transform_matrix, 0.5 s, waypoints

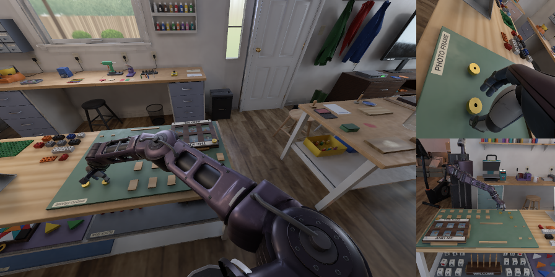R 655 81 54, 0 0 -100, 87 49 0, 41, tips 12 12 104, 20 66 105, 5 66 105, -9 34 55, -18 33 50. Base. Camera 118 -54 565, 59 -48 -65, -63 -77 0
matrix: -0.493 0.870 -0.001 0.655 0.870 0.493 0.002 0.081 0.002 0.000 -1.000 0.054; gripper: 0.041; thumb: 0.012 0.012 0.104; index: 0.020 0.066 0.105; middle: 0.005 0.066 0.105; ring: -0.009 0.034 0.055; little: -0.018 0.033 0.050
base: 0.000 0.000 0.000

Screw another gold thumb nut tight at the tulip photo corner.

matrix: -0.499 0.867 0.001 0.661 0.867 0.499 0.003 0.080 0.002 0.002 -1.000 0.026; index: 0.020 0.067 0.105; little: -0.018 0.032 0.049
